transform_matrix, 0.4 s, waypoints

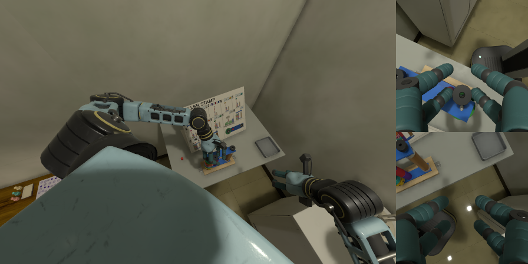R 395 -123 283, 34 24 -91, 57 -82 0, 32, tips 19 -24 131, 19 24 131, -19 24 131, -19 -24 131. L 329 112 214, -5 -56 -83, -100 9 0, 21, tips 19 19 131, 19 -19 131, -19 -20 131, -19 20 132. Base. Head 39 58. Camera 106 44 787, 41 34 -85, 63 -77 0
right matrix: 0.744 0.572 0.345 0.395 0.518 -0.820 0.244 -0.123 0.422 -0.003 -0.907 0.283; gripper: 0.032; thumb: 0.019 -0.024 0.131; index: 0.019 0.024 0.131; middle: -0.019 0.024 0.131; ring: -0.019 -0.024 0.131
left matrix: -0.079 -0.996 -0.049 0.329 -0.827 0.093 -0.555 0.112 0.557 -0.003 -0.830 0.214; gripper: 0.021; thumb: 0.019 0.019 0.131; index: 0.019 -0.019 0.131; middle: -0.019 -0.020 0.131; ring: -0.019 0.020 0.132
base: 0.000 0.000 0.000
head: 0.688 1.012

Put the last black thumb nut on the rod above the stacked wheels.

right matrix: 0.741 0.578 0.341 0.394 0.526 -0.816 0.240 -0.123 0.417 0.001 -0.909 0.283; gripper: 0.033
left matrix: -0.080 -0.996 -0.050 0.331 -0.826 0.094 -0.555 0.125 0.558 -0.003 -0.830 0.210; gripper: 0.022; thumb: 0.019 0.018 0.131; index: 0.019 -0.018 0.132; middle: -0.019 -0.010 0.129; ring: -0.019 0.010 0.129
base: 0.000 0.000 0.001
head: 0.685 1.012
